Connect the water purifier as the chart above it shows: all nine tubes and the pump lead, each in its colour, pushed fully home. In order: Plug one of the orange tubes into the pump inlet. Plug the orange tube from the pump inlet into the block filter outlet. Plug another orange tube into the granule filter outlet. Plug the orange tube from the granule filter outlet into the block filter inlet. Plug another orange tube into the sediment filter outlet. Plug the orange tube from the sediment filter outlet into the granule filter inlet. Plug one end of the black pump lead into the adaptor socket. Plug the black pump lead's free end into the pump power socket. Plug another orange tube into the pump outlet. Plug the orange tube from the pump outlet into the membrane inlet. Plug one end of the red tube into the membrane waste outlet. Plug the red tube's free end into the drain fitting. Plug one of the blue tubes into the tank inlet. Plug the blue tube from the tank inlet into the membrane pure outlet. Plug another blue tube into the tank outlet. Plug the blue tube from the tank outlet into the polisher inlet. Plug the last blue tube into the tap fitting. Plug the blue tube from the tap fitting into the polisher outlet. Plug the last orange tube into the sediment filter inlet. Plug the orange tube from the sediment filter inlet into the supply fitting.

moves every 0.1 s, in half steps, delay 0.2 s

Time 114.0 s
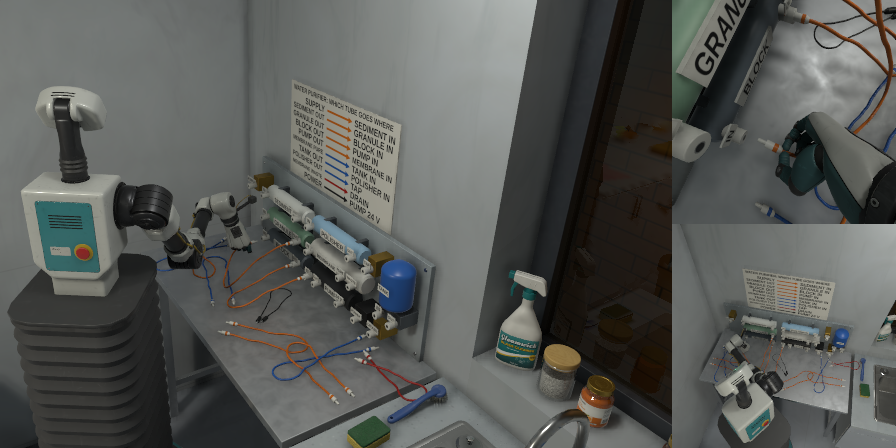C527 R429777755504574567546559433000t517540606i519556608m507545563r490543556l478542551e394738664

R512494509
R511494505
R509496504
R507496504
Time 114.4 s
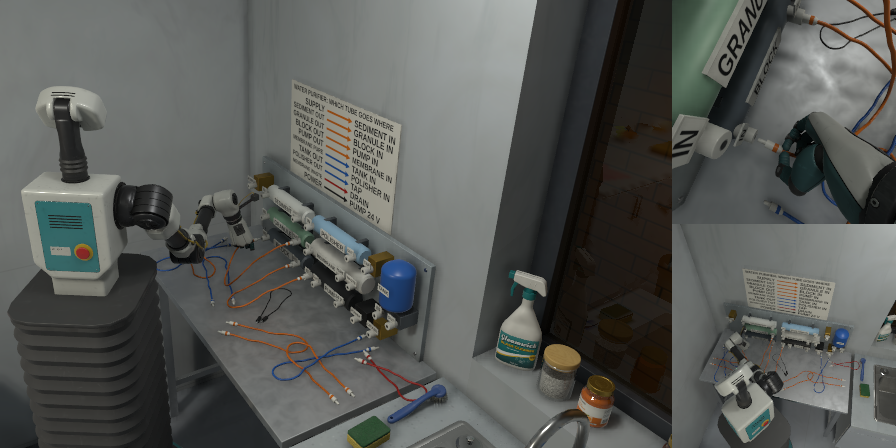C527 R431776758504574567546559433000t517540606i519556608m507545563r490543556l478542551e395735667

R503494503
R502494500
hold
hold
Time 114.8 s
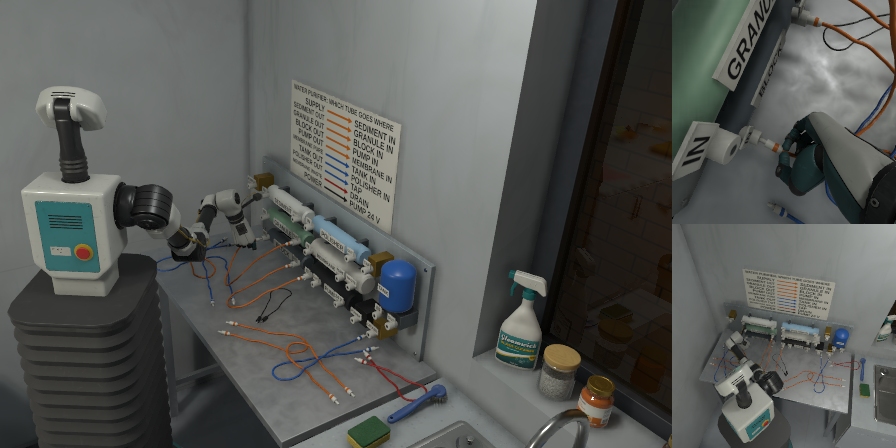C527 R432776759504574567546559433000t517540606i519556608m507545563r490543556l478542551e396734668

hold
R503494497
R507492495
R509492496
R508494500
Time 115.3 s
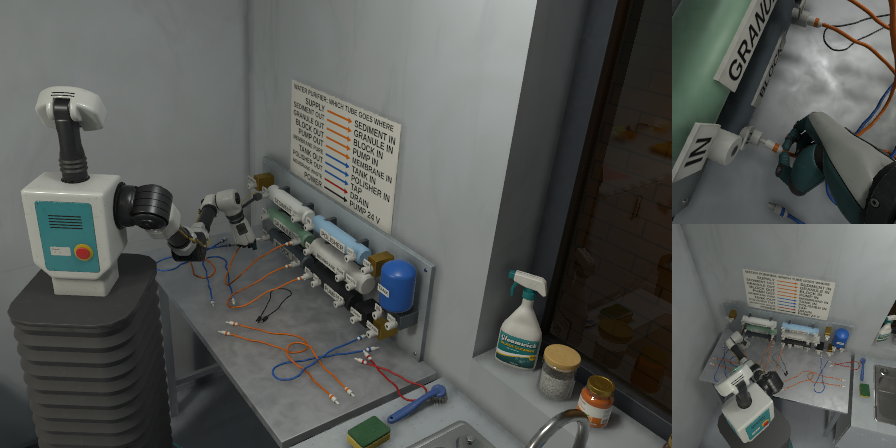C527 R433776759503574567546559433000t517540606i519556608m507545563r490543556l478542551e396734667

R509496506
R510494510
R510492510
R512488513
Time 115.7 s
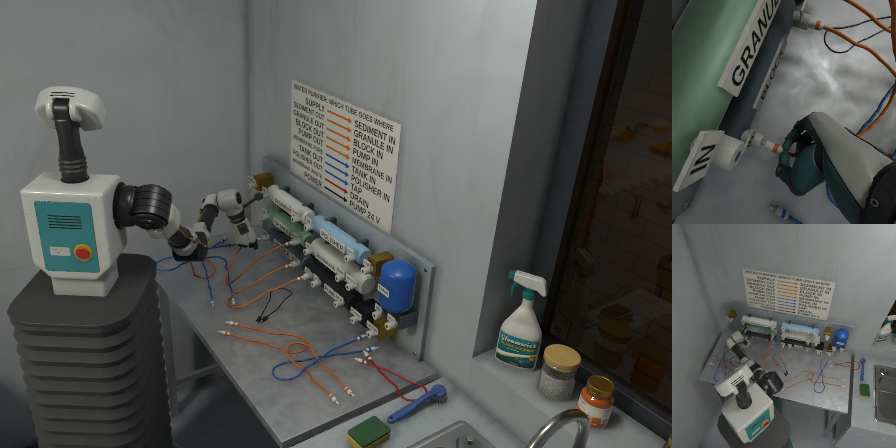C527 R434776759503574567545559433000t517540606i518556608m507545563r490543556l478542551e397733669

R516484512
R520484511
R523486507
R525488507
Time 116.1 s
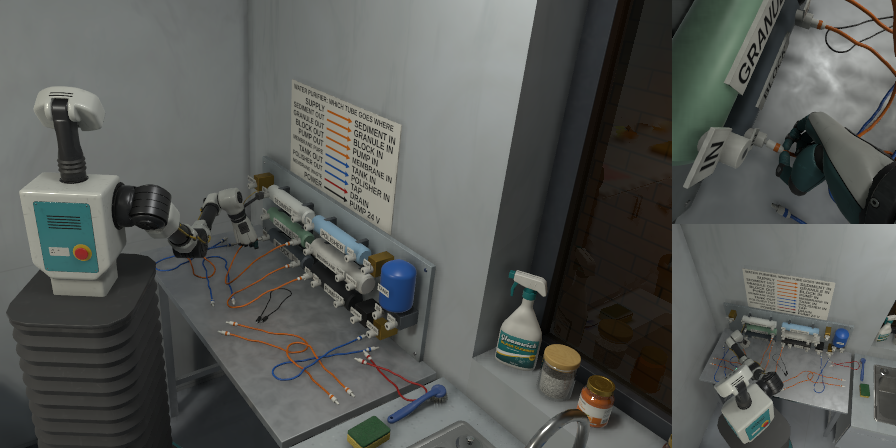C527 R434775760503575567545559433000t517541606i518557608m507545563r490543556l478542551e397732670

R525492507
R521494509
R508494502
R498492498
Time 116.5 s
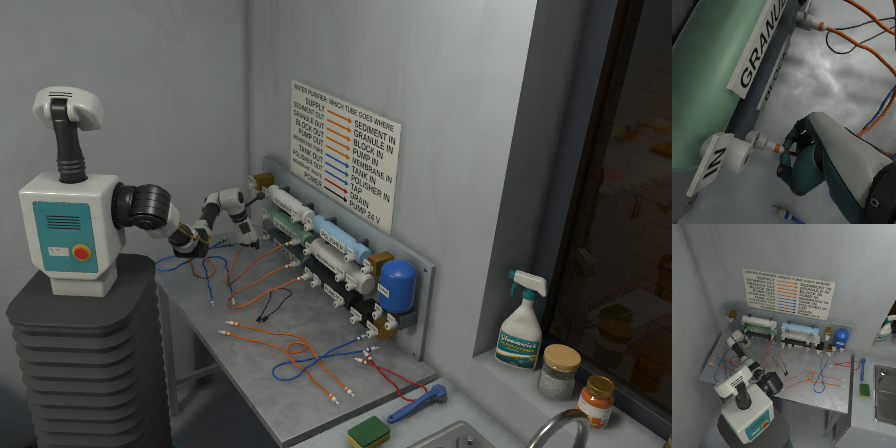C527 R436776760503574567545559433000t515541606i518557609m507545563r490543556l478542551e398731670

R495492495
R495492495
R495492495
hold
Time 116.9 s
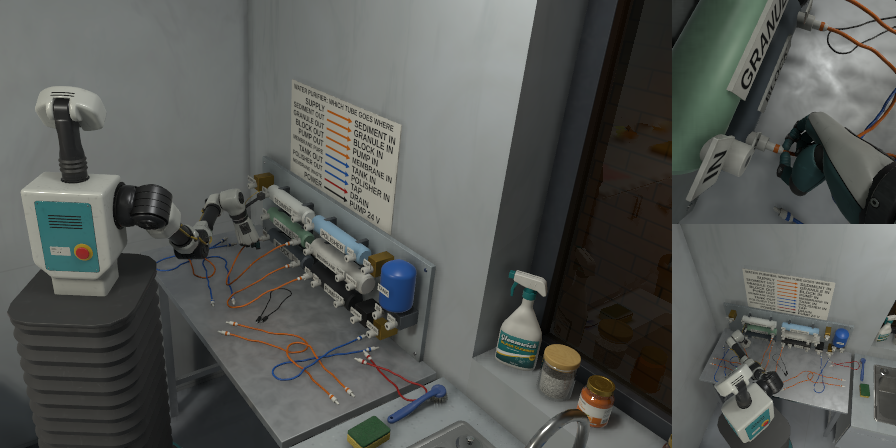C527 R436776760504574567545559433000t516541606i518557609m507545563r490543556l478542551e398733669

R500494500
R504494501
R504494501
hold
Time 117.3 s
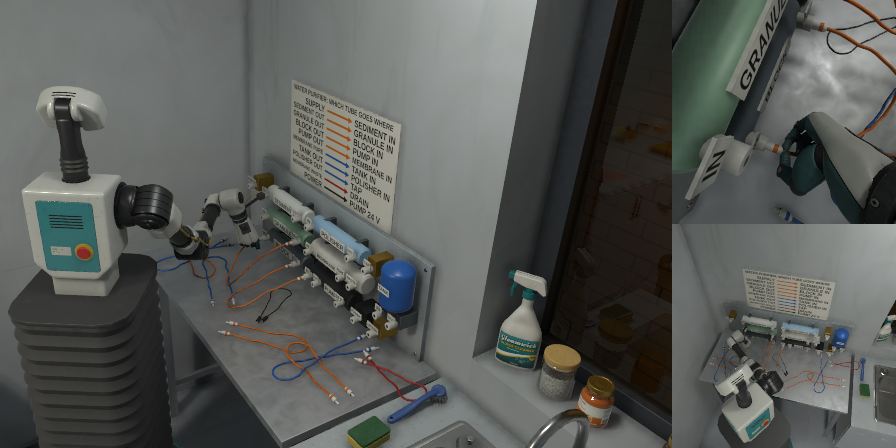C527 R436776760503574567545559433000t516541606i518557609m507545563r490543556l478542551e398733669

hold
Rt503509494i502489493m500500501r500499501
Rt502502497i501496496m500499505r500498503l500500502
Rt502494501i500502499m500499509r500499505l501497505
Rt502492502i500505500m500499508r500499506l501497507
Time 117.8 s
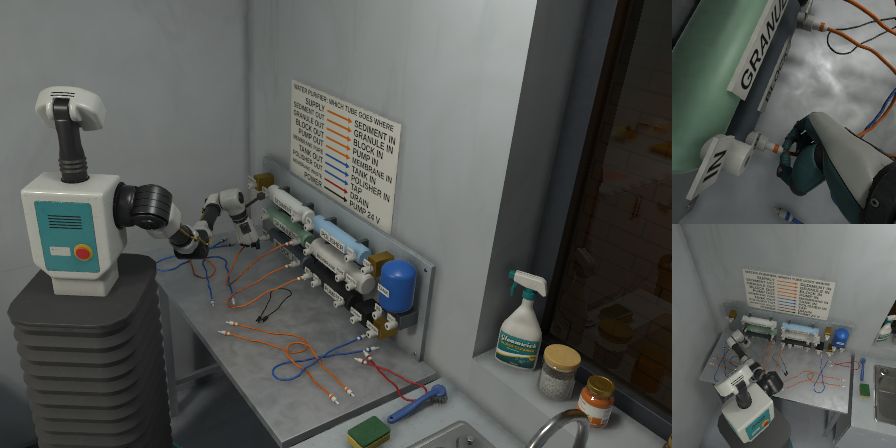C527 R436776760503574567545559433000t516541606i518557609m507545564r490543556l478542551e398732669

Rt502492501i500505500r500499504
Rt500496500m500500502r500500502l500500504
Rm500500502r500500502l500500502
Ri499500500r500500502
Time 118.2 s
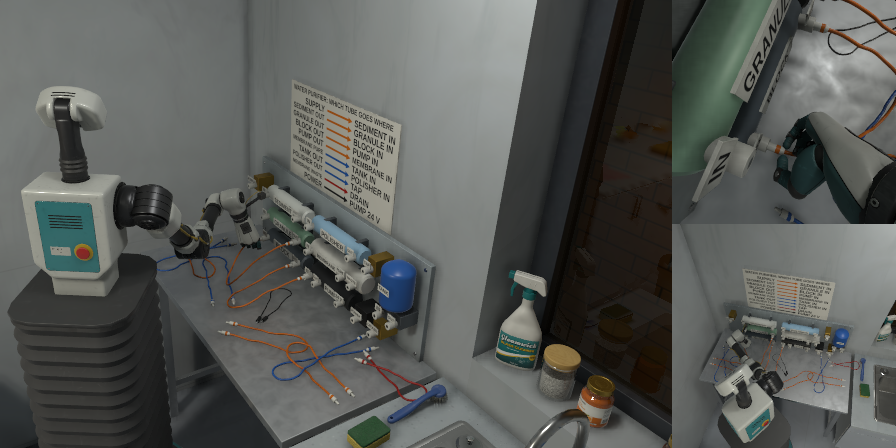C527 R436775760504574567545559433005t518532607i518562608m507543572r490541563l479539558e398732669

R495490493502496498500
R494480480503492495500i500499500r500499501
R494466462505484489500r500499501
R494448445505472479500
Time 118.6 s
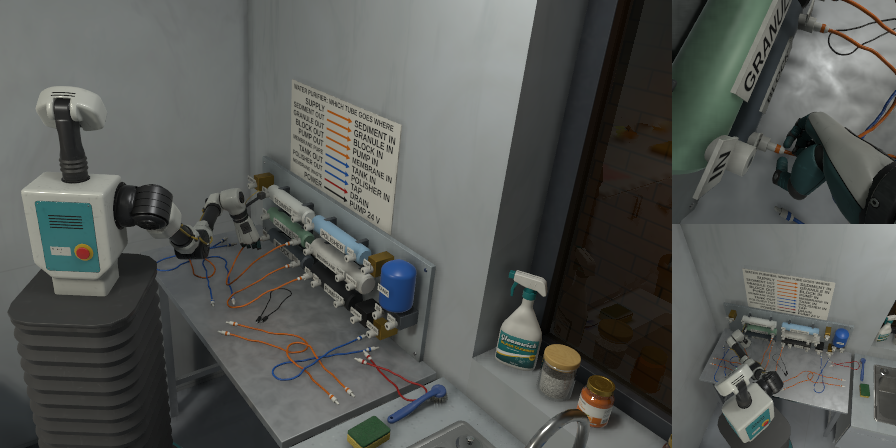C527 R436774759503573568547559435006t517532607i518562608m507543574r490541565l479539560e398735667

R497438438500464473500
R501440441492460470500
R505446450486462468500
R507454459482464471500
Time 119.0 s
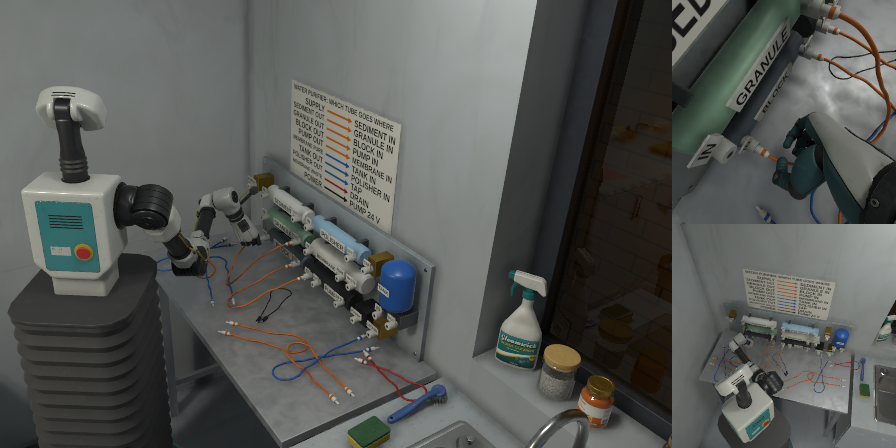C527 R435762747499573568572548450006t517532607i518562608m507543574r490540566l479539560e398744654

R505464468482470478500
R503476476483478482500
R501484486488486487500
R499488494493492492500
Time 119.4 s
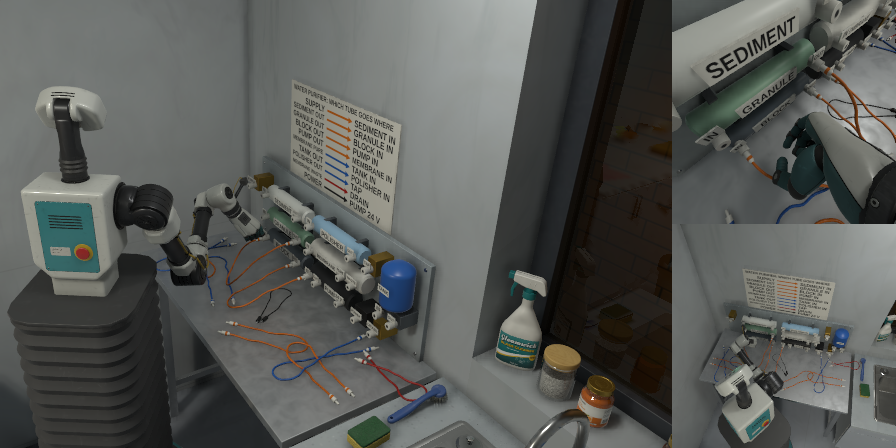C527 R437756740498580559588530462006t517532607i518562608m507543574r490540566l479539560e399746651

R497492497495496497500
R497496497498500500500
hold
hold
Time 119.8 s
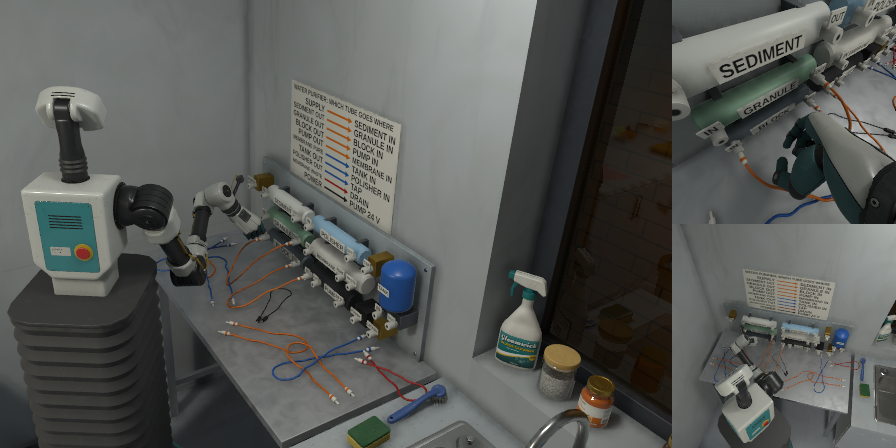C527 R437754738499584555591523466006t517532607i518562608m507543574r490540566l479539560e398746651

hold
B500500504
B498499514
R498496500 B496498527
B495498541
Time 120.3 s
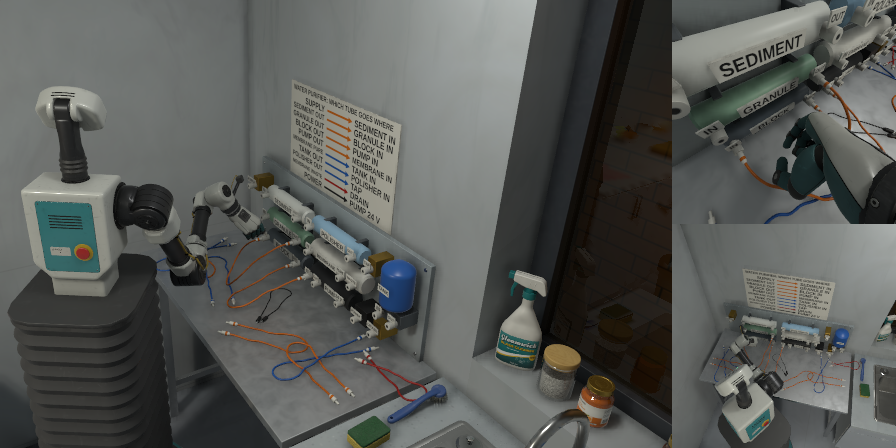C527 R436755739499584555591524466006t517532607i518562608m507543574r490540566l479539560e398746652

B493497553
B491496563
B491496570
B491496572
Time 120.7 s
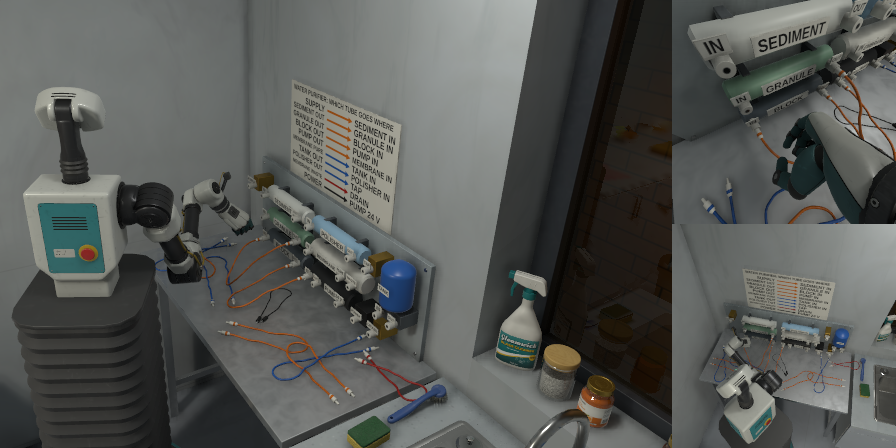C527 R418755748491584554595524479006t517532607i518562608m507543574r490540566l479539560e392746657

B491496571
B491496568
B492496560
B493497550
